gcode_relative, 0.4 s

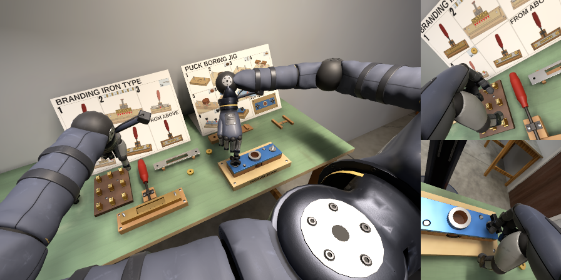R 462 66 960, 0 1 -100, -88 47 0, 26, tips 15 17 124, 14 73 125, 6 43 74, -10 40 66, -21 39 60. L 539 402 1033, 0 0 -100, -100 -5 0, 22, tips 15 -21 124, 15 -72 126, 6 -43 74, -10 -40 66, -22 -39 59. Base. Camera 45 340 1454, 68 -30 -67, -48 -87 -9

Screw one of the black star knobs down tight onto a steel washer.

T1 G91 G1 X-21.5 Y2.2 Z-0.7 A-0.4 B0.2 C-0.8 S26.0
T1 M100 (index) 0.6 1.2 0.8
T2 G91 G1 X0.0 Y0.0 Z0.0 A0.0 B0.0 C0.0 S21.4
